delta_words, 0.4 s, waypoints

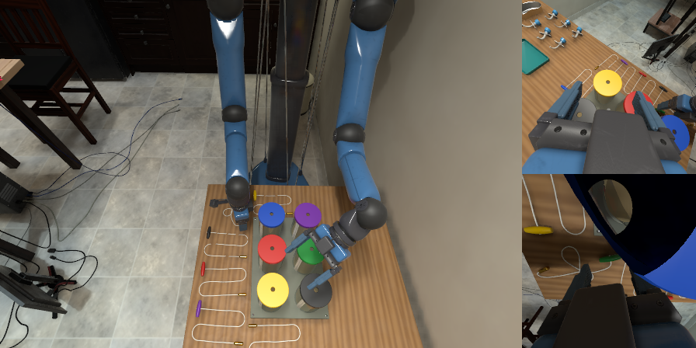R -65 887 407, 0 100 0, 22 0 -97, 69. L 115 673 174, -68 62 -39, -49 0 87, 94. Camera 1748, 1 82 57, 100 -1 0

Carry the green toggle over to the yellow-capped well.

R down 23 ccw 1 close 12 L right 0
